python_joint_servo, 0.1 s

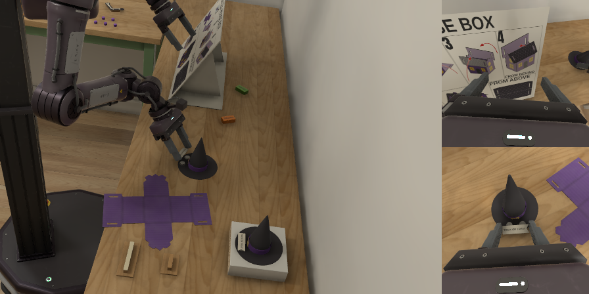R joints -15 21 -46 101 69 -55 -154, 349 -225 36, 43 -39 -81, -66 -75 1, 56. L joints 58 73 -99 126 -10 -27 -106, 439 144 205, 56 -43 -71, -60 -80 0, 110. Torso joints 881. Base. Camera 2 -1275 965, 32 71 -63, 94 -30 13
right.servo_j([-0.269, 0.369, -0.799, 1.757, 1.205, -0.957, -2.684])
right.gripper.move(0.056)
left.servo_j([1.014, 1.273, -1.722, 2.203, -0.175, -0.465, -1.858])
left.gripper.move(0.110)
torso.move(0.881)
base.move(0.000, 0.000, 0.000)

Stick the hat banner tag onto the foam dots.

right.servo_j([-0.271, 0.375, -0.764, 1.732, 1.116, -0.958, -2.620])
right.gripper.move(0.054)
